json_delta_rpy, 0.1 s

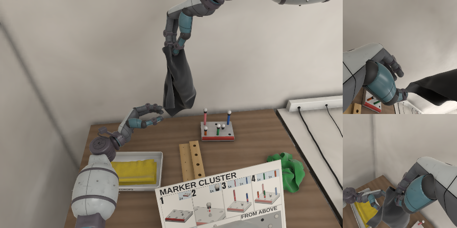R 703 88 581, -12 31 -94, 94 34 0, 0, tips 22 51 150, 29 70 154, 6 69 153. L 754 159 288, -16 -98 13, -99 17 0, 33, tips 21 -32 153, 30 -84 154, 6 -85 154. Base. Camera 28 240 931, 73 -14 -66, -24 -97 -6

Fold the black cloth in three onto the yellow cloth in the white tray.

{"left": {"grip": 0.28}}
